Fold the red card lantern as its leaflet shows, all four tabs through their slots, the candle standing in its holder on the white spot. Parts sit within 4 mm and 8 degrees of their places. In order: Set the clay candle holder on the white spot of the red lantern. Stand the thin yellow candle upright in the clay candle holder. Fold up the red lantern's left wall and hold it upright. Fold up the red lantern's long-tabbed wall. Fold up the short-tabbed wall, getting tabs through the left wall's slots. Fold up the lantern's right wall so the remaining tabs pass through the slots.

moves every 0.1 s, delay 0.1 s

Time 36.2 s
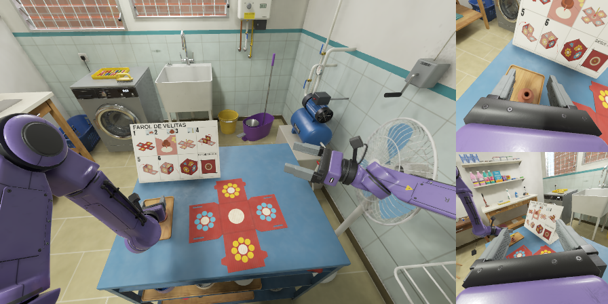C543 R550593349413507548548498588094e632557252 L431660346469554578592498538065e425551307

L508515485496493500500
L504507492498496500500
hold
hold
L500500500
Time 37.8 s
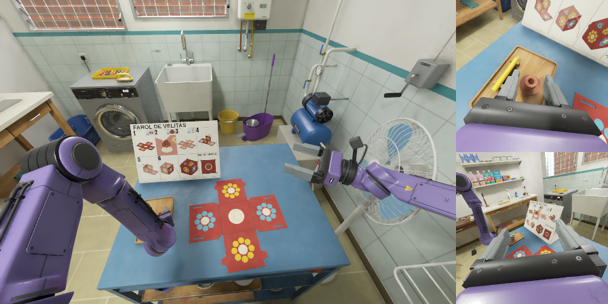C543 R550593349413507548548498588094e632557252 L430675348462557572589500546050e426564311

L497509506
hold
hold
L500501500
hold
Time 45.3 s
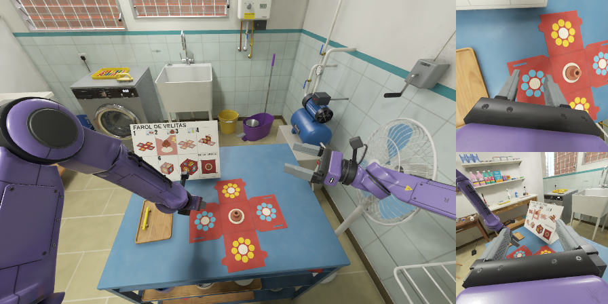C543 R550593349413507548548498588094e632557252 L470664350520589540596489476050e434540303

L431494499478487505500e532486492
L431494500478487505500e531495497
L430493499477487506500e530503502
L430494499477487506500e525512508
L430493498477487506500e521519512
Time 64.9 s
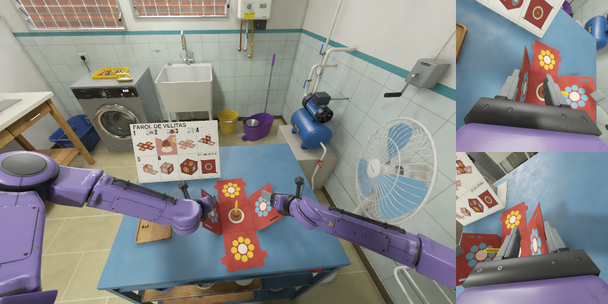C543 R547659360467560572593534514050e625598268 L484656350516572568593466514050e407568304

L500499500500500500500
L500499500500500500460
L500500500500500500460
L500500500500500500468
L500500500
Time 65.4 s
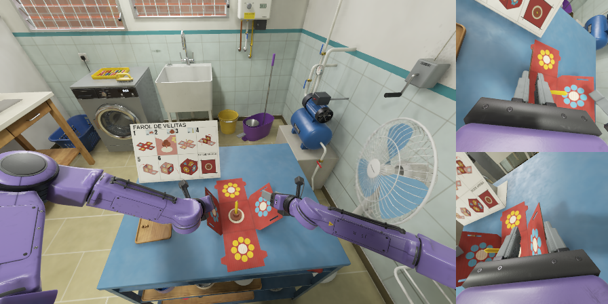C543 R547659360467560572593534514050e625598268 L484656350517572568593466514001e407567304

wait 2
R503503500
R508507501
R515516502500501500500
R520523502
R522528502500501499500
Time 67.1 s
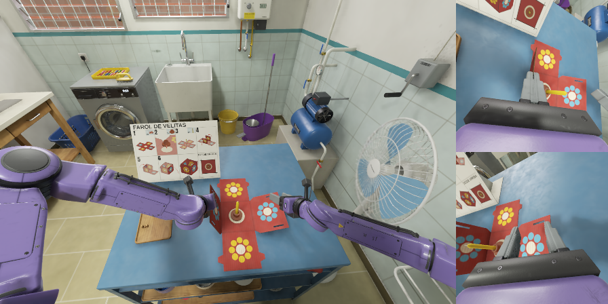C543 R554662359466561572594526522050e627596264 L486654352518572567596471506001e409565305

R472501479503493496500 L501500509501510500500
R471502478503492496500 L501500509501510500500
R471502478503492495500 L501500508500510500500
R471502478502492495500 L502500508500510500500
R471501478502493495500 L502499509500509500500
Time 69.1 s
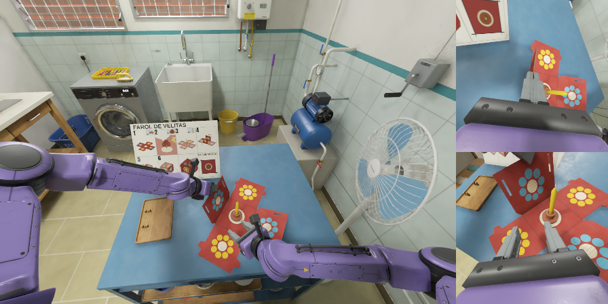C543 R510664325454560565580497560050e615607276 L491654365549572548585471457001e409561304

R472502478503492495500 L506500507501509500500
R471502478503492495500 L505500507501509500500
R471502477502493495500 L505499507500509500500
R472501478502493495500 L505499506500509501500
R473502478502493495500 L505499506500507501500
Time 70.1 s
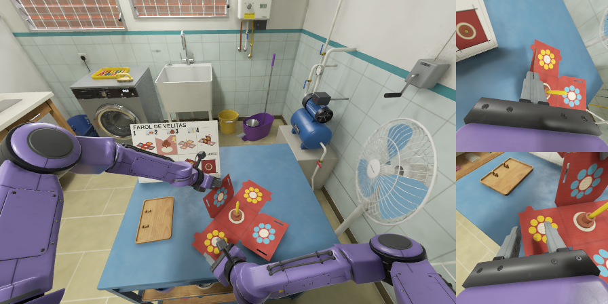C543 R490668309449562560566483573050e599613285 L495655370557574537576471441001e424553308

R498516498
R499511499 L501500501499500501500
L500500500
hold
hold
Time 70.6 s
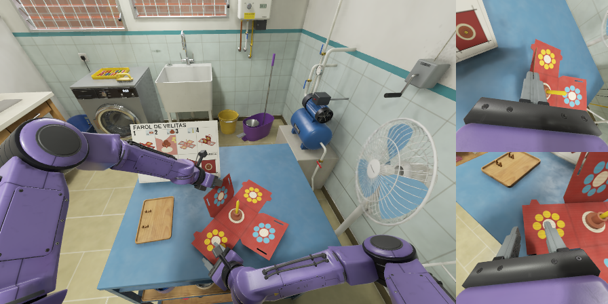C543 R488674308448563558561479576050e597615285 L496654370555575536576472442001e427552308

hold
R500503500500499500500
R501506500
R502512501
R503517501
R503518502
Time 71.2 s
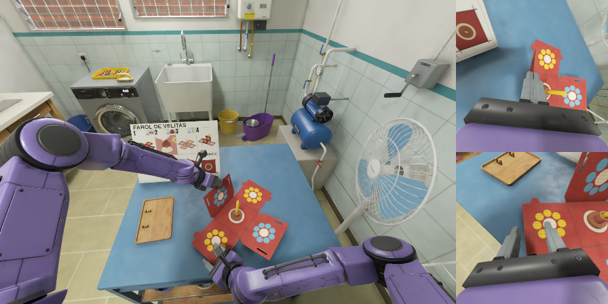C543 R488675308448563558560479577050e597616284 L496654370555575536576472442001e427551308

R503517502500499500500
R503511503
R504505504501499499500
R504495505502500498500
R504487505504500497500
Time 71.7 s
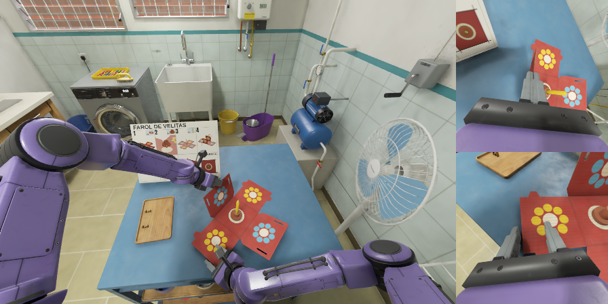C543 R490681309448563558560479577050e597617283 L496654370555575536576472442001e427551308

R504477505506500495500
R504471506508500494500
R506465509508500494500 L500501498499501500500
R508463512506500495500
R511462516504501497500e512478506 L499502498
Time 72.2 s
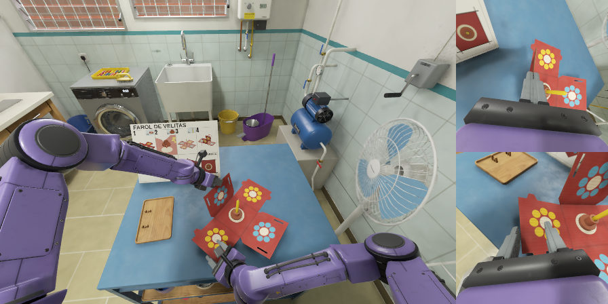C543 R491673311451561562558470576050e597613286 L496654371555575537577472442001e426552308

R514463520 L499502497499501500500
R518466523 L498502497499501499500
R520468526 L498502497
R522473528 L498502497499501499500
R523477530 L498502498500501499500
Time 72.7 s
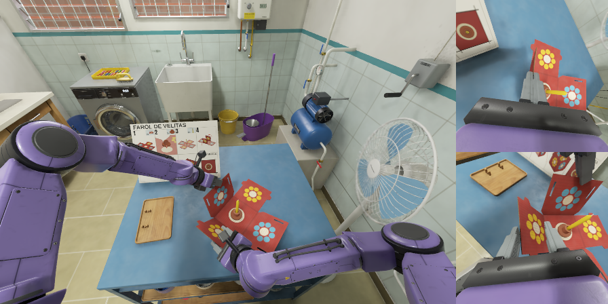C543 R498658319453561564558466574050e605601287 L495655370556574537576471442001e424553308

R525482531
R525486532 L499501499
R523490530
R520493526
R516496520
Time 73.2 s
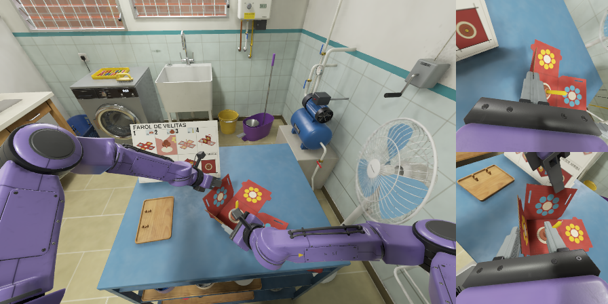C543 R506652330453561564558466574050e612595284 L495655370557573537576470442001e423554308

R512497514
R506499508
L500500499500501500500
R501500501
hold
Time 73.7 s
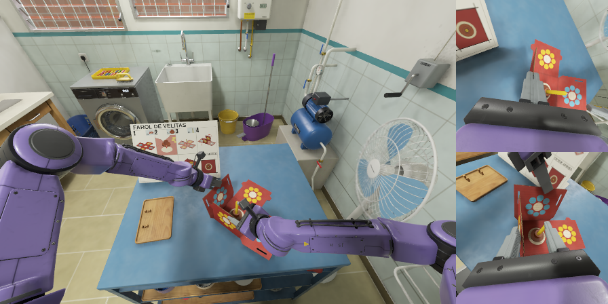C543 R510651335453561564558466574050e614593282 L495655370557573537576470442001e423554308

hold
L501499499500500501500
R501500501 L502499498501500502500
R501500501499500501500 L504498496503501504500
R501500502 L506498495504501505500
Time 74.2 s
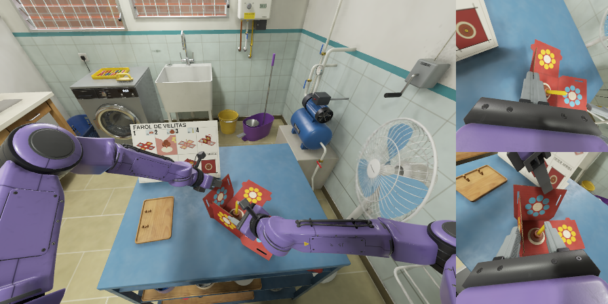C543 R510651336453561564558466574050e614593282 L495655370556574537576472441001e423554308

L507498495504501506500
R501500501 L507498494504501506500
L506498495503500505500
R500500500 L504499496503500504500
R499499499 L503499497
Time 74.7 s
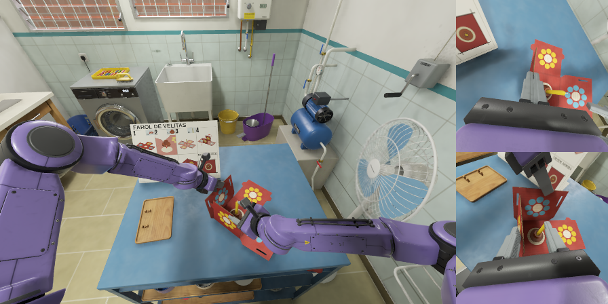C543 R511651336452561564558467575050e615593282 L497654368551575541577481440001e424553308

R498496498
R499489498499500501500
R502482499
R510476506497500502500
R520474514495499504500
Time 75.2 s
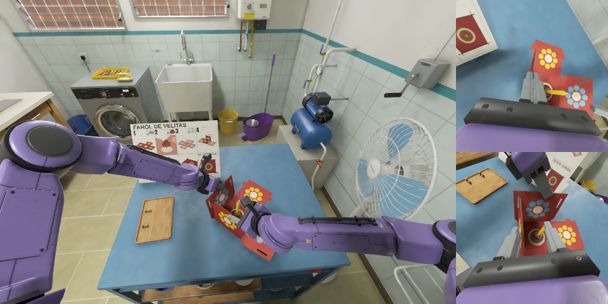C543 R511647336452561563558469575050e616590282 L498654367551575542578482440001e424553307

R531479527492500506500 L500500499
R539486538490499507500e519478482 L500500499501500501500
R543492547489500509500 L500499498
R544496552488500509500 L500498498502500501500
R542500554489500510500e500482501 L500497498e496500499
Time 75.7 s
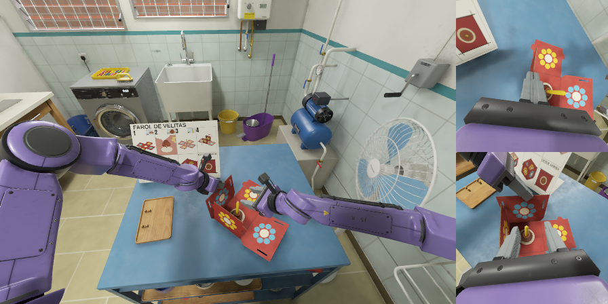C543 R525641350446564554560484579050e622581276 L498654367550575543578482440001e423553307

R541504554489501510500e496494505 L499497498503501500500e490505499
R536513551489501510500e493515508 L499498498e490505499
R532524548489500510500 Le491505499
R527538544488500510500 L500499499
R524548541489500510500
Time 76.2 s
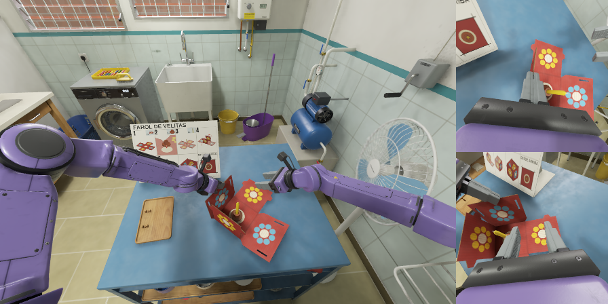C543 R539648370438565544561504579050e619586280 L498653366551574544577483439001e420554307

R520552536489500510500
R517553531491500509500
R513548524493500507500
R510543517495500504500
R506533509
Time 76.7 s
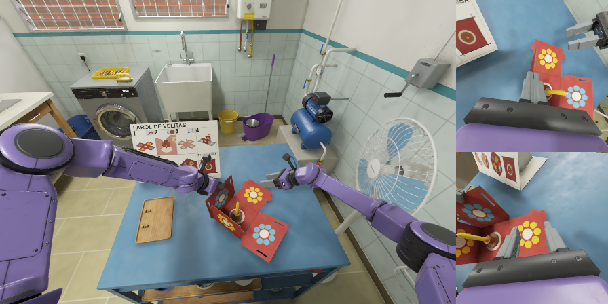C543 R546665381432563537560519578050e608600285 L498653366551574544577483439001e420554307

R503524504
R501514501
hold
L499500500502500501500
hold
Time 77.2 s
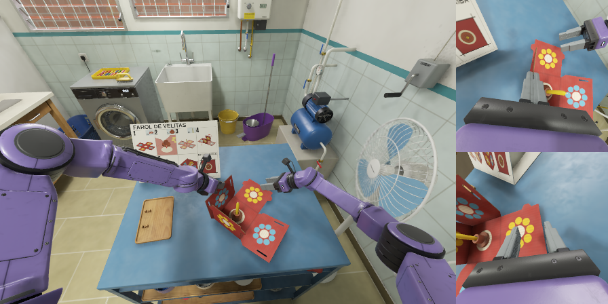C543 R547673383431563536559521578050e601606288 L498653366551574544577483439001e420554307

hold
L500500500
hold
R500499500
R499492499501500500500
R498483497503500498500
R494469490505500496500
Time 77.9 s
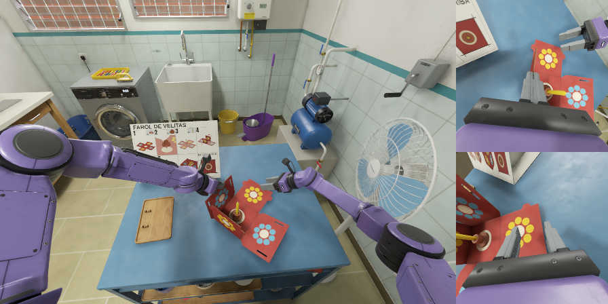C543 R547672383431563536559520578050e603605287 L498653366550574545577484439001e420554307

R490456482508500494500
R485447472509500493500
R482443464511500492500
R478444458511500492500
R475448455511500492500
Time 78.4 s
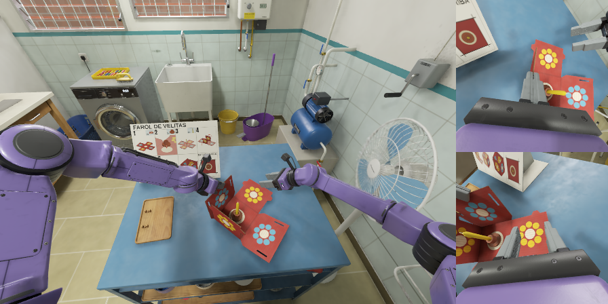C543 R543657376436564543561508579050e614594282 L498653366550574545577484439001e420554307

R471458453510500492500
R468470451510500492500
R464483449510499492500
R460491447510499492500
R456496446511500492500
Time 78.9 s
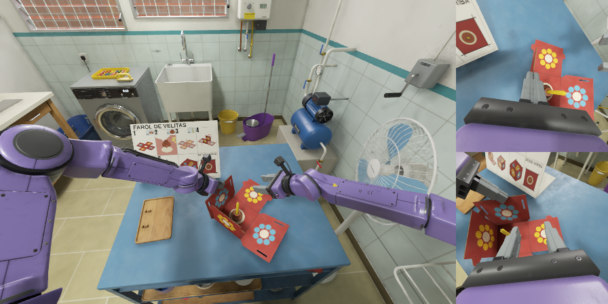C543 R533641358444564552561489579050e622576277 L498653366550574545577484439001e420555307

R454499446512501492500
R454502450512501493500
R455505456511501494500
R461507466509500495500
R471507476
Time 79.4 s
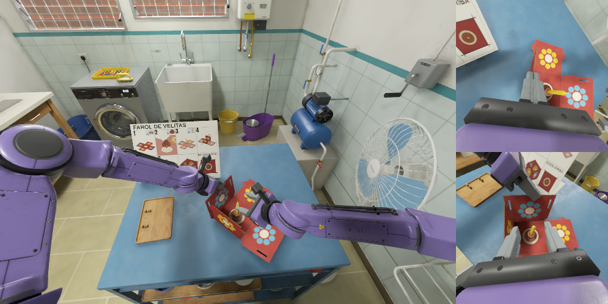C543 R514642336452562562559470575050e617584282 L498653366550574545577484439001e420555307

R482506486503500498500
hold
R497502497
hold
hold
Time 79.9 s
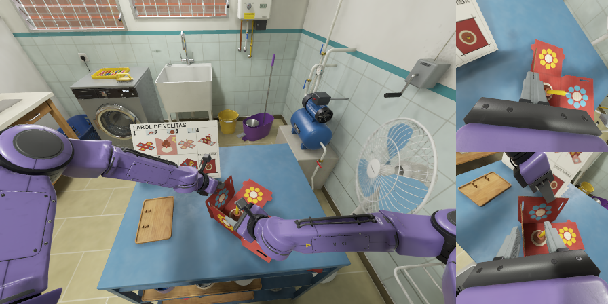C543 R508644331453560564558466574050e613586285 L498653366550574545577484439001e420554307

hold
R501503500
R501507501
R502513502
R502517503
R503517503 L500501501
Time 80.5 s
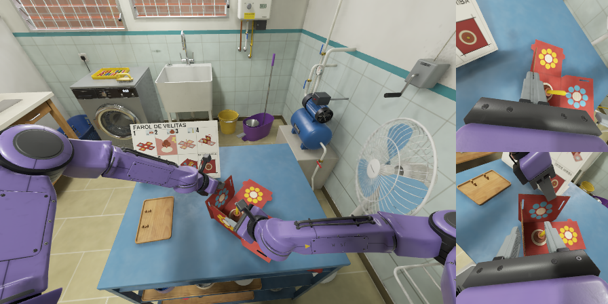C543 R508646332453560564558466574050e613587285 L498653366550574545577484439001e420554307

R504515504 L500501501500500500500
R505510504 L500502502499500500500
R505505505 L500503503
R505502505 L500503503499500501500
R505501506 L500503503499500501500
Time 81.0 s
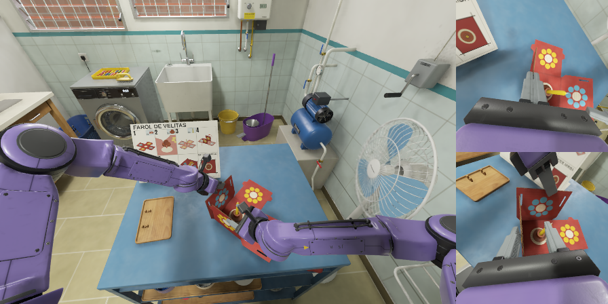C543 R510651333453560564558466574050e613590284 L498654367551575543577483439001e421554307

R504500505
R504500505
R503500504 L500501501
R502500503
L500500500
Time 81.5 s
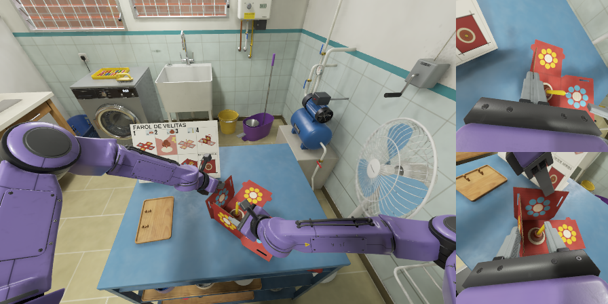C543 R511651335453560564558466574050e614590284 L498654367550575543578482439001e423554307

hold
hold
L500500500501500501500
L501500499
L501500499501500502500
R500499499 L502499498
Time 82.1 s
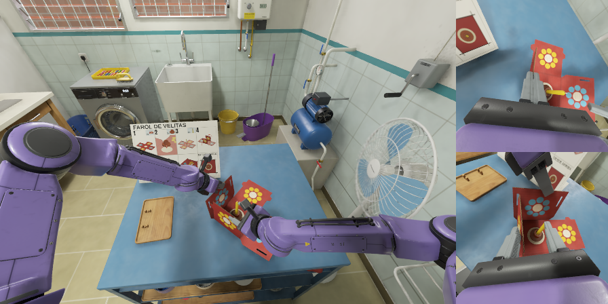C543 R511651335453560564558466574050e614589283 L498654367550575543578483439001e423554307

R499497498 L501499499501500501500
R499494498
R500487498e503496498
R503480501499500501500
R513476508497500502500
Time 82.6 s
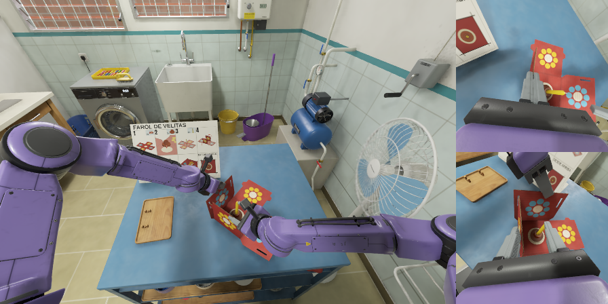C543 R511648335453561564558466574050e615588283 L498654367549575544578485439001e423553307

R523475518495500504500
R533481530492500506500 L500499499
R540488540489500508500 L500498499501500500500
R542494547488500509500 L500498498502500500500
R542497550488500510500 L500497498e494502499
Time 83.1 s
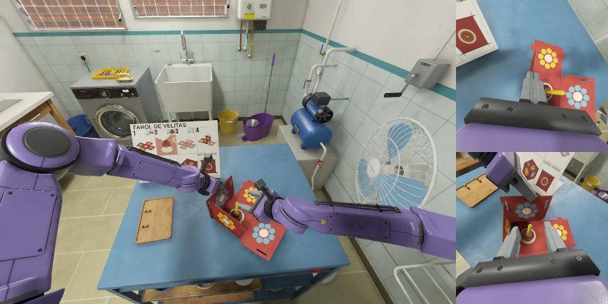C543 R523642346448564557560479577050e621579277 L498654367549575544578485439001e422554307

R539500550489500510500e497475502 L499498498502500500500e494502499
R536502548490501509500e495489505 L500497498502501499500e494502499
R533509546491501509500e495511506 L500498498502500499500
R530520544490501509500e494532507 L500498498
R526534541489500510500 L500499499501500500500
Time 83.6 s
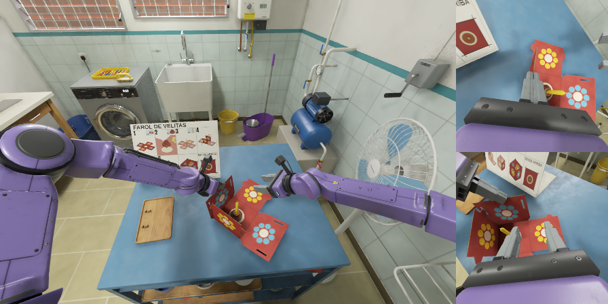C543 R536643363442565549562495579050e621575278 L498653366549574546578486439001e420554307

R524545540488500510500 L500499499
R521550537489500510500
R518552533490500509500
R515549527492500508500
R511544519494500506500
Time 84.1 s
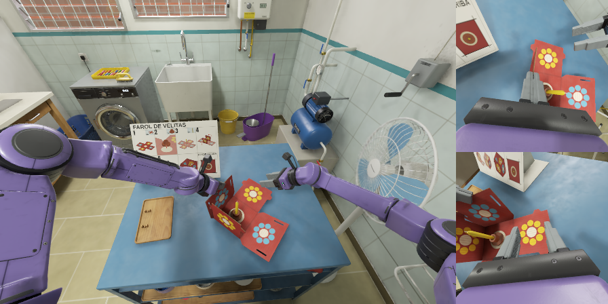C543 R545662379433564539561516578050e610597285 L498652365549574546578486439001e420554306

R507537512
R504528507
R502518503
hold
hold
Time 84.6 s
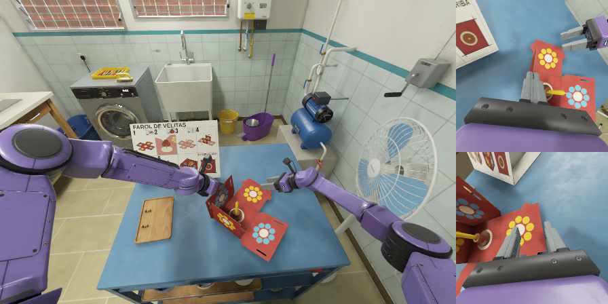C543 R547672383431563537560521577050e603604287 L498652365549574546578486439001e420554307

hold
R500501500
L500500500
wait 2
R499503499
R499507499
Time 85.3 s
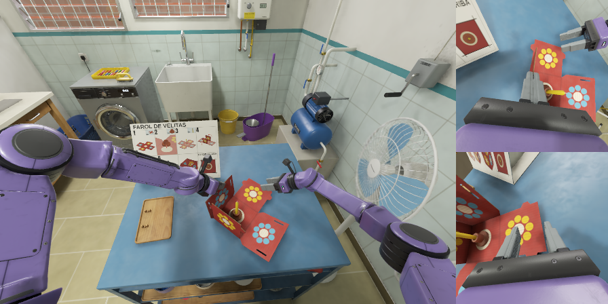C543 R547673383431563537560521577050e602605287 L498652366549574546578486439001e420554307

R498513499
R498518499
R496519497
R496517496499500500500
R496508495
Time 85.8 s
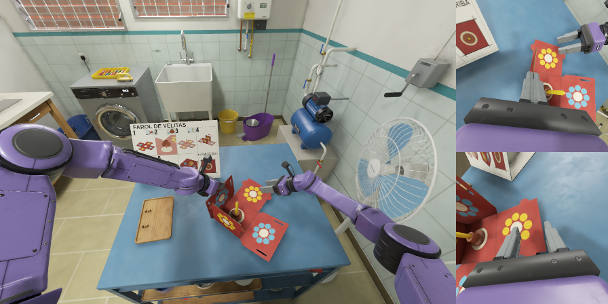C543 R546678382431563537560521577050e599608287 L498652365549574546578486439001e420554307

R496500495498500501500 L500500500501500500500
R496489495496500503500
R496479495494500505500
R494470493492499506500
R492463491492499506500
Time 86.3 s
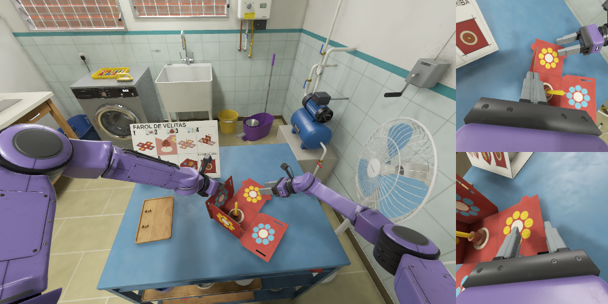C543 R546677381430562535560525576050e601607287 L498653365549574546578487438001e420554307

R489460487494499505500 L501499502500499499500
R486459483496500504500 L501499503
R483461478 L501500504499499498500
R480464474 L501501504499499498500
R478468471 L501502505498499498500
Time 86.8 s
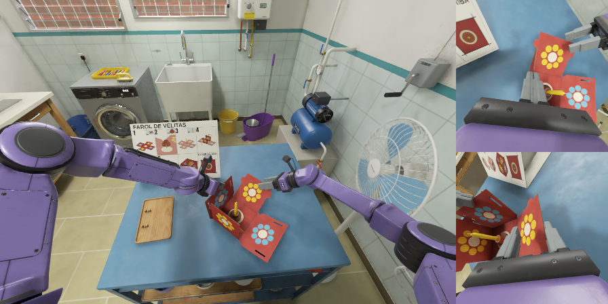C543 R542663376427561530558533574050e608600285 L498653365549575545578486438001e421553307

R475473469 L500502504
R474479467e515480492 L500502504499499499500
R474484466499499500500 L500501502499499500500
R475488467
R477492470 L500500501
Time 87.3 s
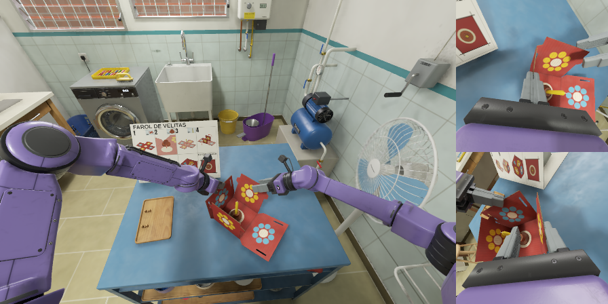C543 R532653364426560530558534574050e616592281 L498654367550575543578484439001e423553307

R482495477
R487497484
R493499491
hold
R499500498
